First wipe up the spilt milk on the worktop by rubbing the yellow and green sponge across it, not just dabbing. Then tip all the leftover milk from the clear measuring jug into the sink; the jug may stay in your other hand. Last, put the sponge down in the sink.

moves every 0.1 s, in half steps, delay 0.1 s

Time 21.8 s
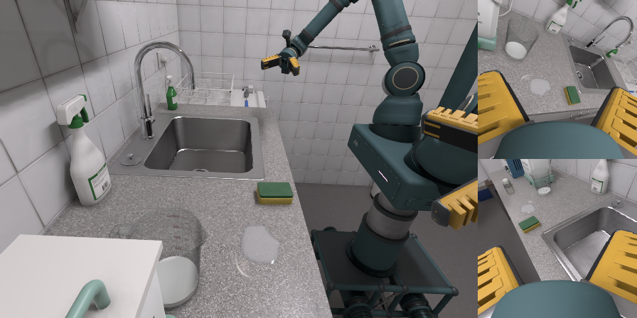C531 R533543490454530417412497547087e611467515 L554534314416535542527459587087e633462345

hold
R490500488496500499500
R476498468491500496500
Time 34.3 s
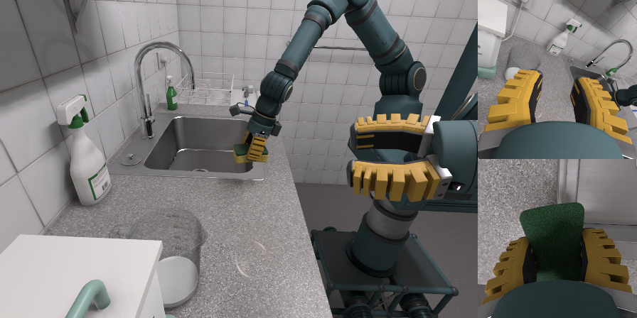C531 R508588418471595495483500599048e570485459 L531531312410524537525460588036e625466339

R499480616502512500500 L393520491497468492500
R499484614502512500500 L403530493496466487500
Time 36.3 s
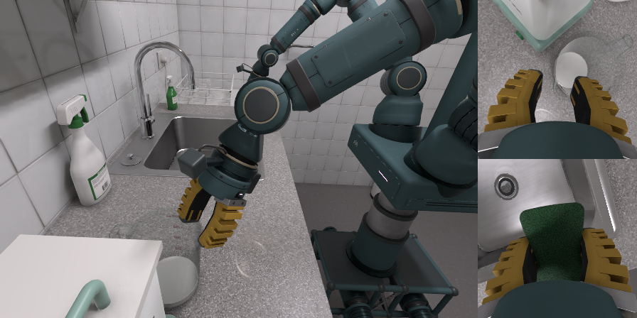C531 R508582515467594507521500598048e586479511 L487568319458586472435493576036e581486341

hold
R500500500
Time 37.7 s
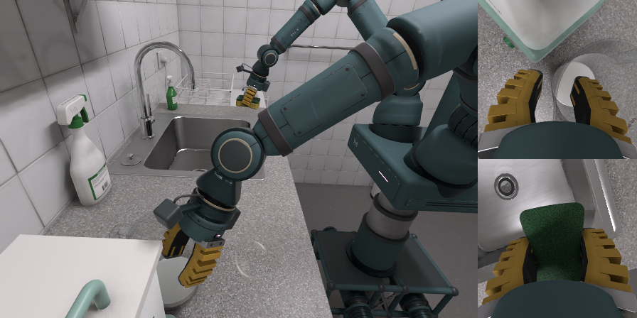C531 R508582515467594507521500598048e586479511 L480583314458586472435493576036e572498339

L500500500500500500464
hold
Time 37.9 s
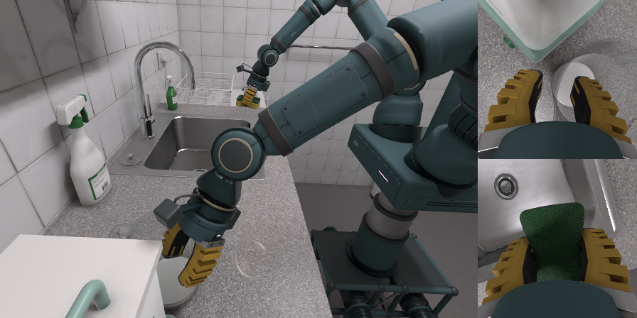C531 R508582515467594507521500598048e586479511 L480583314458586472435493576036e572498339

hold
hold
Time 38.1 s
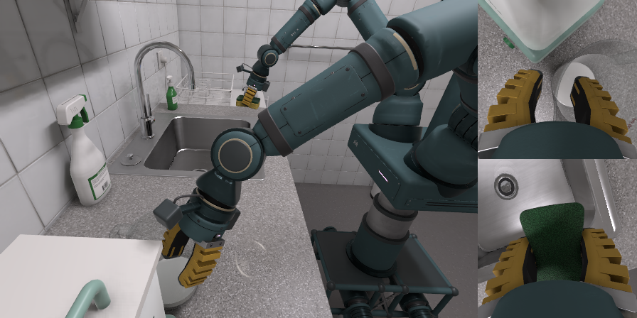C531 R508582515467594507521500598048e586479511 L480583314458586472435493576036e572498339

hold
hold
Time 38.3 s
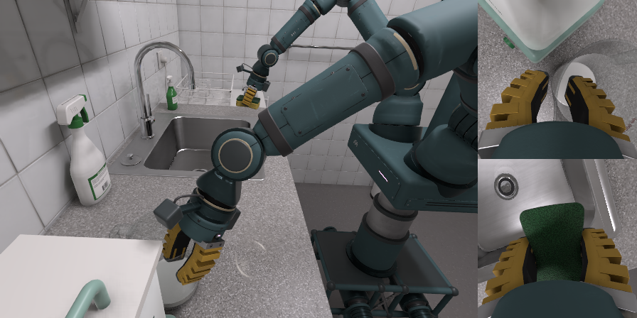C531 R508582515467594507521500598048e586479511 L480583314458586472435493576011e572498339

hold
hold
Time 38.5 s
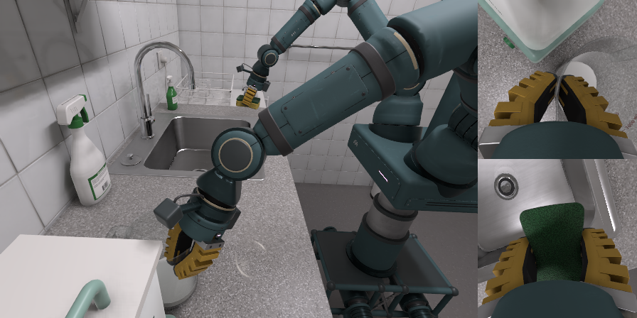C531 R508582515467594507521500598048e586479511 L480583314458586472435493576002e572498339

hold
hold
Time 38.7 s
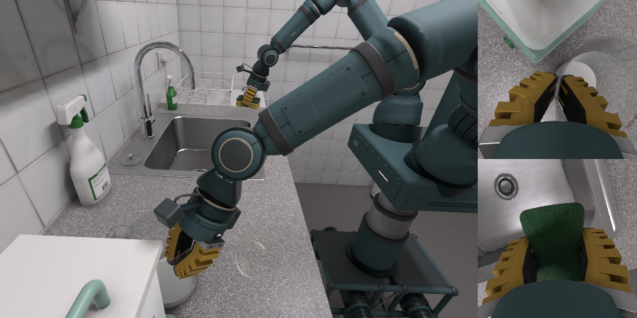C531 R508582515467594507521500598048e586479511 L480583314458586472435493576001e572498339

L501488506
L502472512
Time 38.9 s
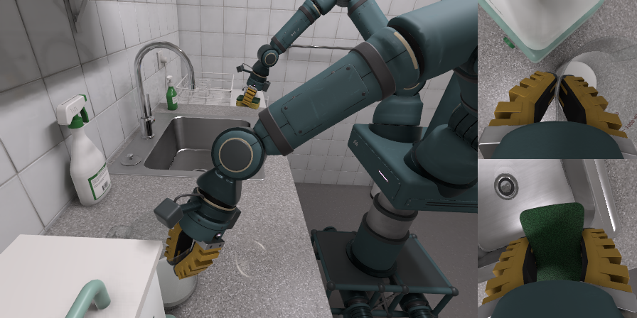C531 R508582515467594507521500598048e586479511 L480583314458586472435493576001e572498339

L502454522
L501446530500504500500
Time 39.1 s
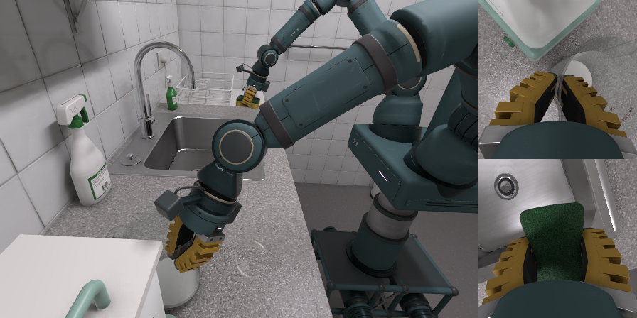C531 R508582515467594507521500598048e586479511 L480581315458586472435493576001e573496339

L500448543498510498500
L498456553496518499500
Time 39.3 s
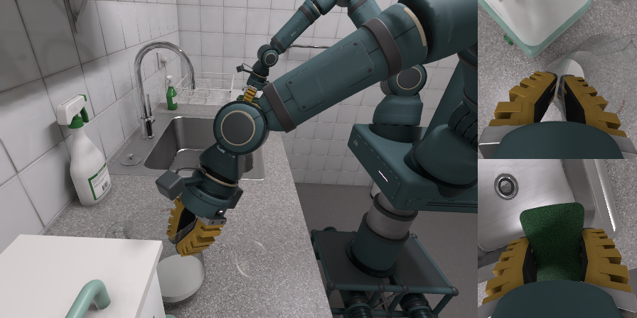C531 R508582515467594507521500598048e586479511 L480574319458587473437494577002e575493340

L494470568494526499500
L492480577491532498500
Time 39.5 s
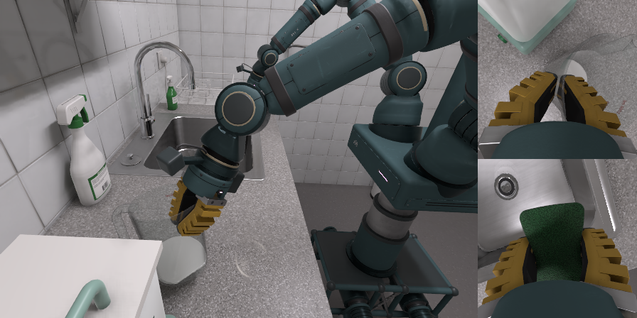C531 R508582515467594507521500598048e586479511 L480570325457586474442496582001e576490342

L489484583489536498500
L489484581489536498500
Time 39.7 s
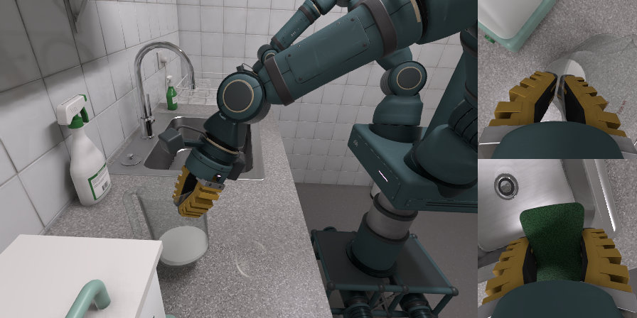C531 R508582515467594507521500598048e586479511 L479569333455586476453500588001e576489344

L489486581491536498500
L491488581491536498500e494492523
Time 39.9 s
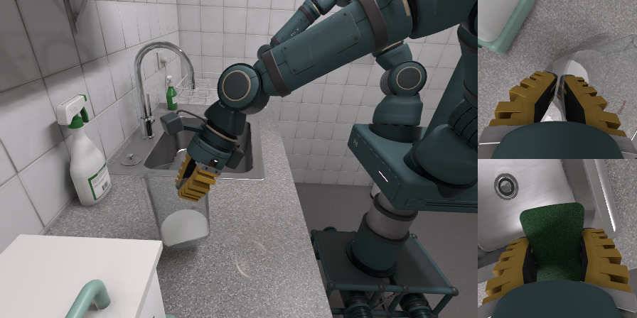C531 R508582515467594507521500598048e586479511 L478567341453586479465504593001e576487346

L487488584489536498500
L487486582487534498500
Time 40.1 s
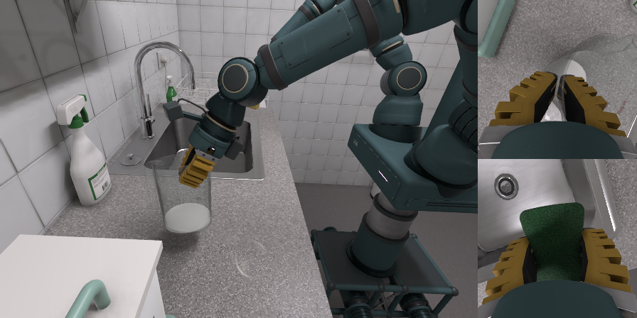C531 R508582515467594507521500598048e586479511 L476566350451585482477507597001e576487348

L483486586486534501500
L481488585484534503500
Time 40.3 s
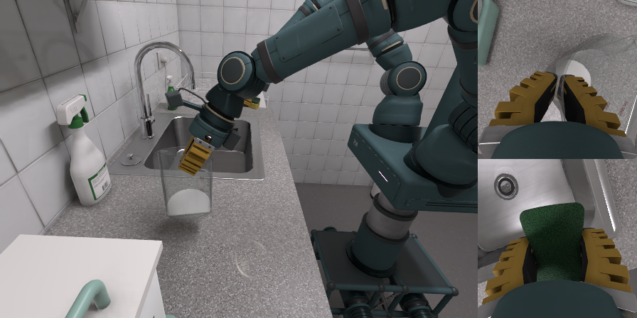C531 R508582515467594507521500598048e586479511 L475565359450585484490512599001e575486351

L477490586482532503500
L475492586480530504500
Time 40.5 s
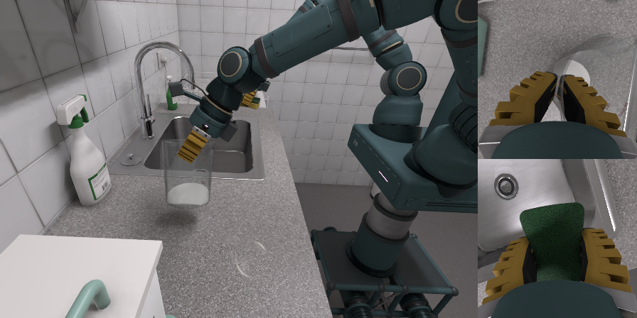C531 R508582515467594507521500598048e586479511 L473564367447583485501518598001e573486355

L471492587481530506500
L470492589479530508500
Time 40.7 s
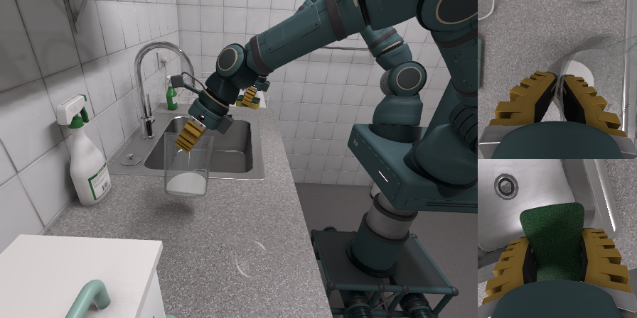C531 R508582515467594507521500598048e586479511 L470563376444582485512526596001e571487359

L469492587477528508500
L468492589476528511500
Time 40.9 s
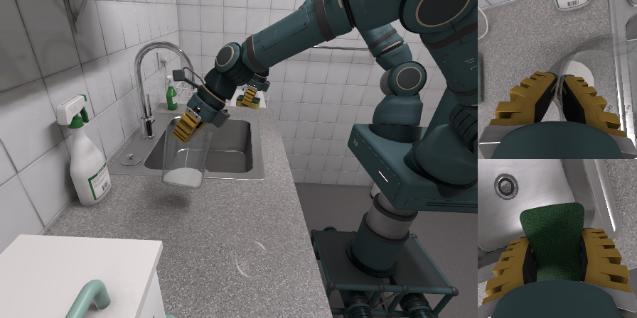C531 R508582515467594507521500598048e586479511 L467562386440579485521534592001e568488364

L467494585476526511500
L467492585477526510500
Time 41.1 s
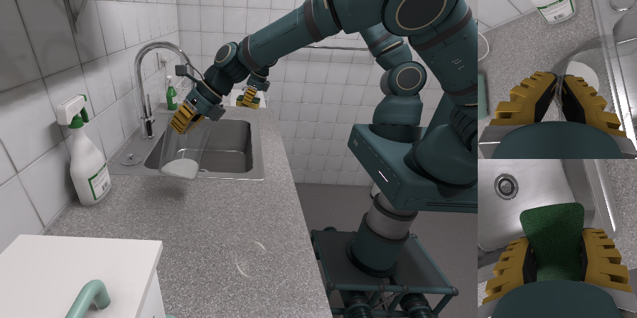C531 R508582515467594507521500598048e586479511 L463562395436575484529542586001e565490370

L467492587477528510500
L468492589476528511500
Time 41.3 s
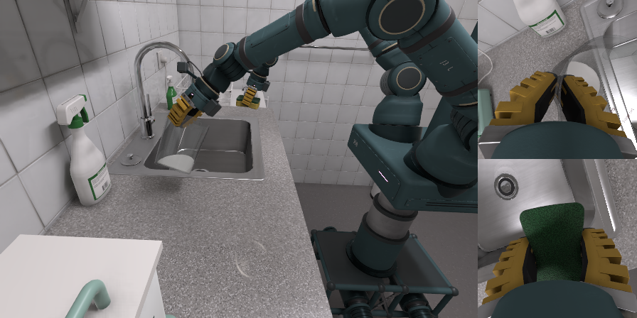C531 R508582515467594507521500598048e586479511 L460561401433573484533548581001e563492375

L468494589476528511500
L467492585477528508500
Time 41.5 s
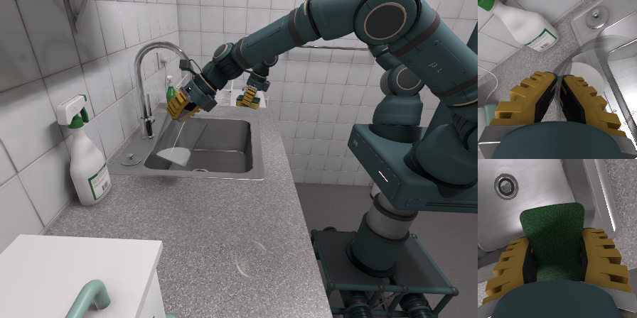C531 R508582515467594507521500598048e586479511 L456561413428568485541558570001e561495381

L472494570481524508500
L481494552485518507500
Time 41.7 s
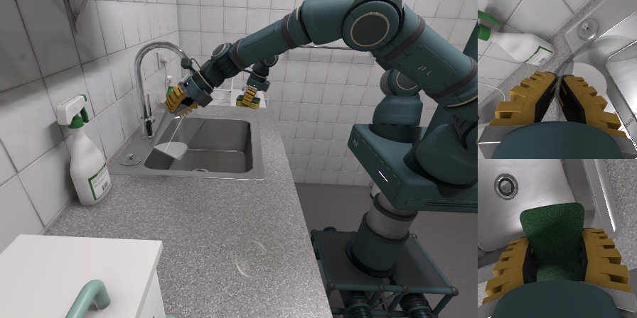C531 R508582515467594507521500598048e586479511 L453560422425565487546565561001e559498387

L491496528
hold
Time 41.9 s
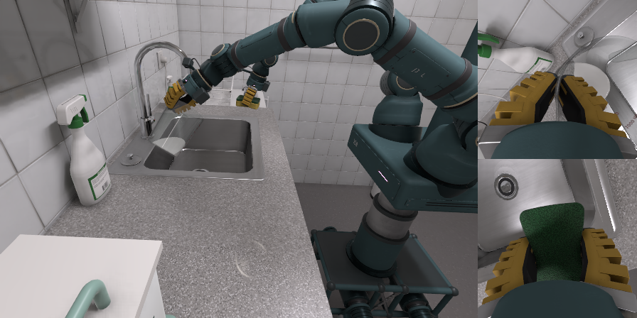C531 R508582515467594507521500598048e586479511 L451560426423563488548569555001e557501391

L500498500
L500498498500500500500
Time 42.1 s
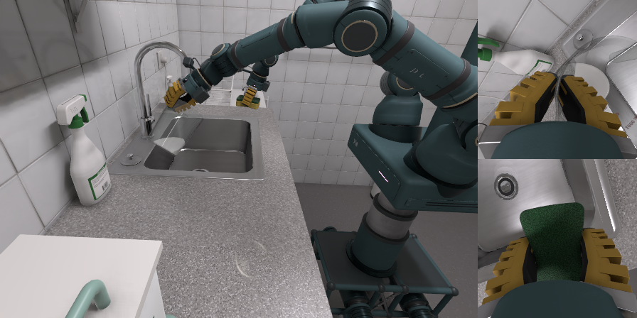C531 R508582515467594507521500598048e586479511 L451560427423563488547569555001e557501392

hold
L502500500
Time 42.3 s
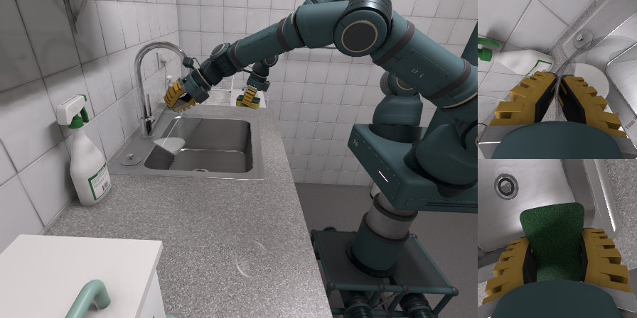C531 R508582515467594507521500598048e586479511 L451559427423563488548569555001e557501392

hold
hold
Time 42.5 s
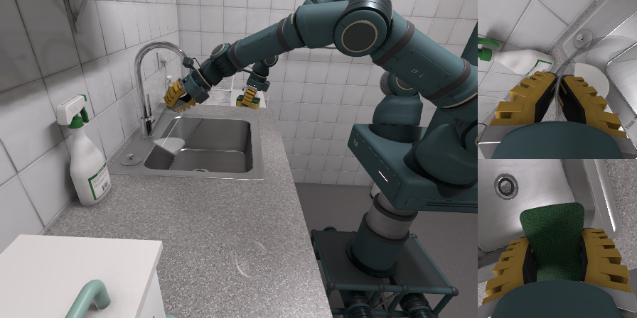C531 R508582515467594507521500598048e586479511 L451560427423563488548569555001e557501392

L503500508493500507500
L510506519484500513500
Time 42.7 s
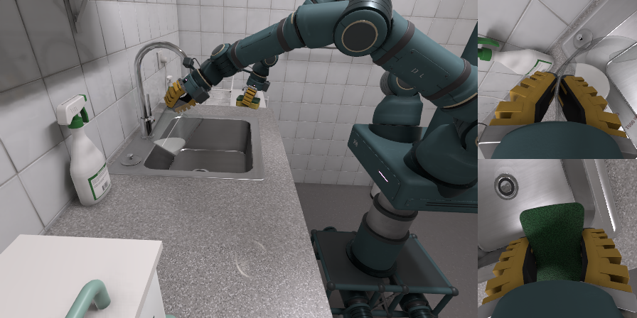C531 R508582515467594507521500598048e586479511 L451560427423562488547569555001e557501392

L518512529477500518500
L521514535472500523500
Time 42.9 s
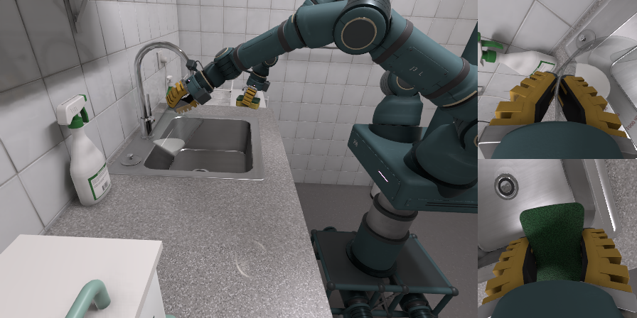C531 R508582515467594507521500598048e586479511 L452561429420557484543575550001e558501395

L521516537470500526500
L521516539470500526500
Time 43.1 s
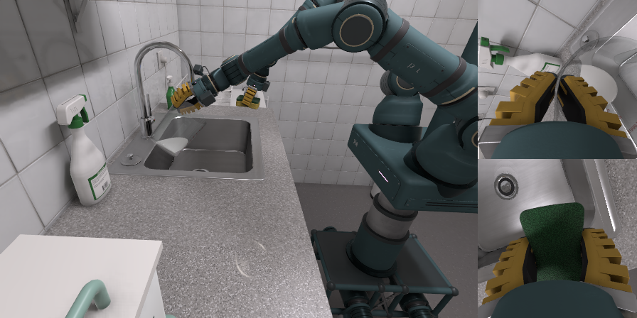C531 R508582515467594507521500598048e586479511 L454562433415548479537583542001e559501400

L521518537470500526500
L520516533472500525500
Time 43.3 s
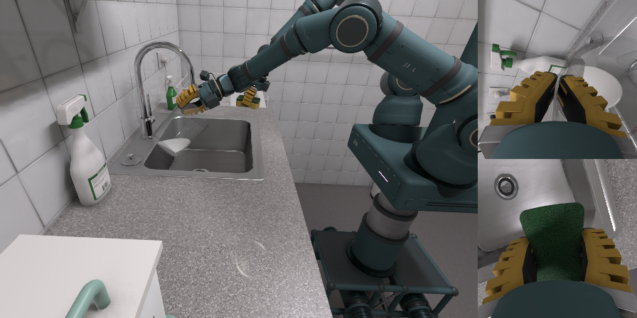C531 R508582515467594507521500598048e586479511 L456564437411538474529590532001e560502407

L522520531472500525500
L522520529472500525500
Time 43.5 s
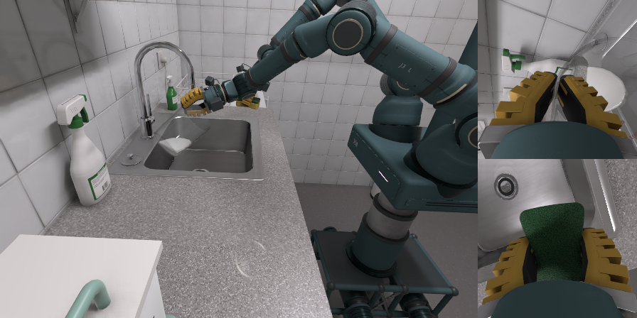C531 R508582515467594507521500598048e586479511 L458566440408527471521595523001e560505412

L522522529474500523500
L523522526474500523500
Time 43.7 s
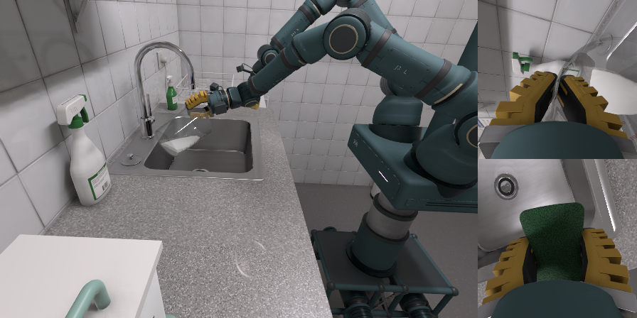C531 R508582515467594507521500598048e586479511 L460568442407519469514598516002e561508418

L523518524474500523500
L523516526472500525500e512544553
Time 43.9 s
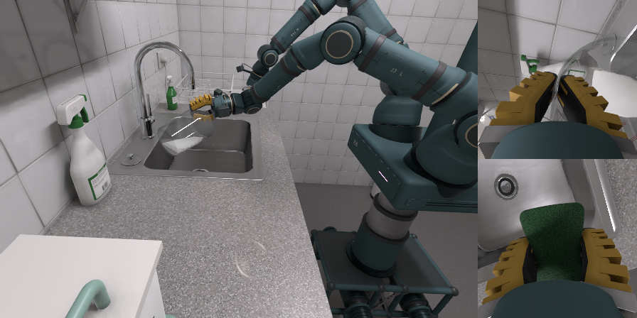C531 R508582515467594507521500598048e586479511 L462570445406509468507600507002e561512422

L523508528472500525500
L525504528472500525500
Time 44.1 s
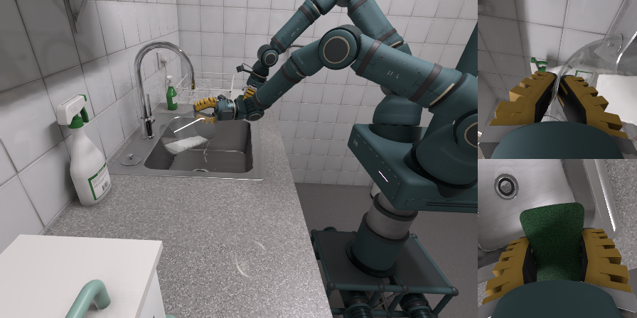C531 R508582515467594507521500598048e586479511 L465572448405494468496600495002e562516427

L525498526472500525500
L525492528472500525500
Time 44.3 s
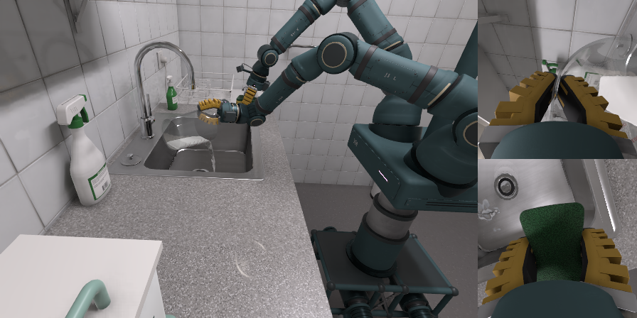C531 R508582515467594507521500598048e586479511 L468572451406483469487598485002e564520432

L526486530470500526500
L526486530470500526500
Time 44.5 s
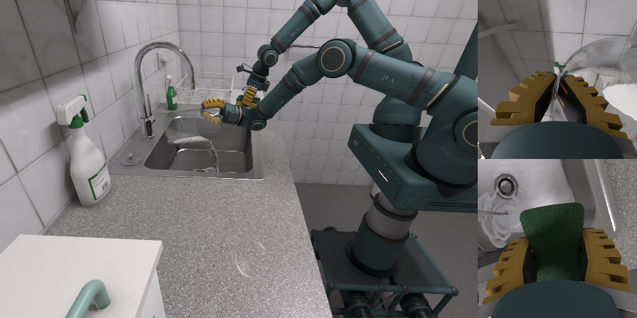C531 R508582515467594507521500598048e586479511 L471571454408471472478594475002e565524436

L520488523476500523500
L515490517481500518500
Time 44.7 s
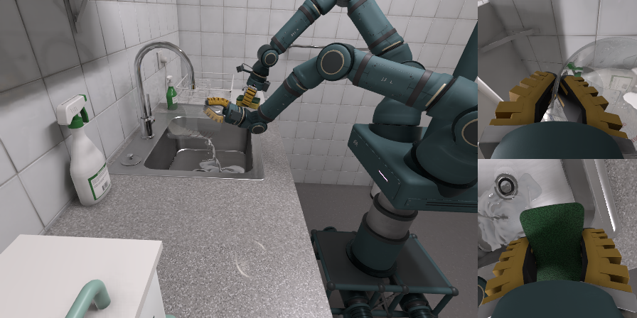C531 R508582515467594507521500598048e586479511 L473570457411461476470589465002e567527439

L508494509
hold
